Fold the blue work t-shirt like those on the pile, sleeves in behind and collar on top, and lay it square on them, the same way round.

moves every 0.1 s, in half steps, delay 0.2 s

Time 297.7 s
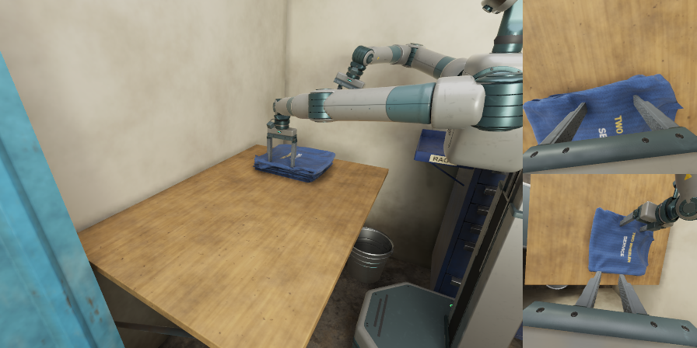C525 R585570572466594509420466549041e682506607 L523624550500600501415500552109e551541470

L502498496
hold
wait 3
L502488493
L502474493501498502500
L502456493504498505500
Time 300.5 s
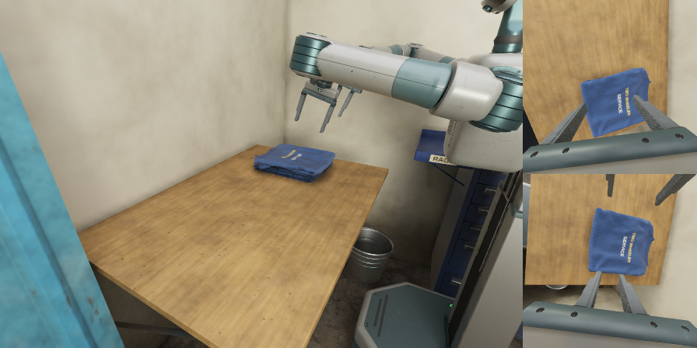C525 R585570572466594509420466549041e682506607 L552573532477595521419469549110e534503440

L541482474
L530488482
hold
L508496493
hold
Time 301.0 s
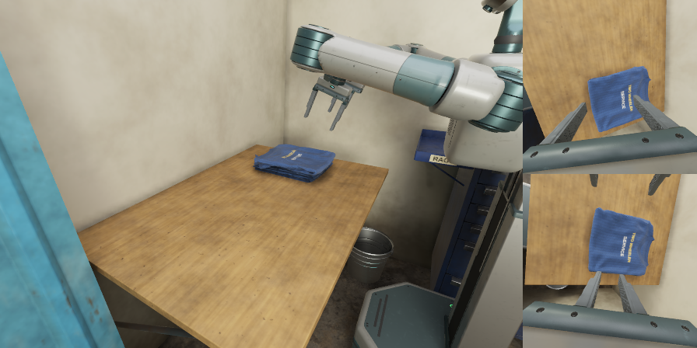C525 R585570572466594509420466549041e682506607 L559570528474594523419466548110e535500439

hold
hold
hold
hold
hold
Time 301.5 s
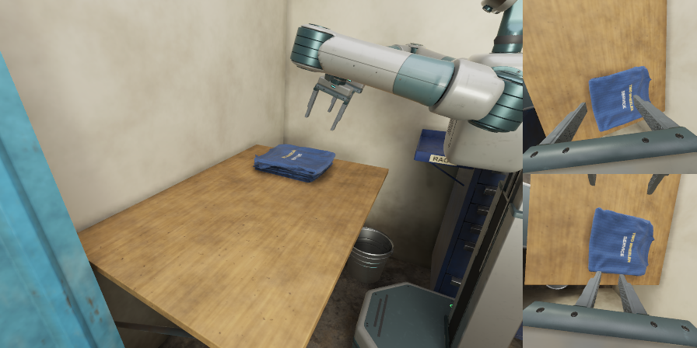C525 R585570572466594509420466549041e682506607 L560570528474594523419466548110e535500439

hold
hold
hold
hold
hold
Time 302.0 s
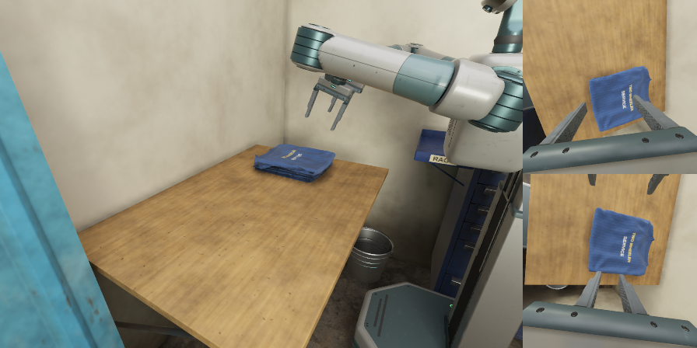C525 R585570572466594509420466549041e682506607 L560570528474594523419466548110e535500439

done
